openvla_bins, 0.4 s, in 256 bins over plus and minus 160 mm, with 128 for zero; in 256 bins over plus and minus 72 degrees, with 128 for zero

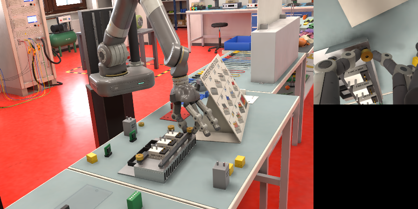R 125 90 1293, 19 96 22, 69 3 -73, 20, tips 0 -22 175, 30 109 169, 0 22 178, -30 108 169. Base. Camera 606, -8 -94 -34

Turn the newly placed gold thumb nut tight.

129 128 128 129 137 130 38 128 119 131 128 133 125 128 144 134 128 133 125 128 128 128
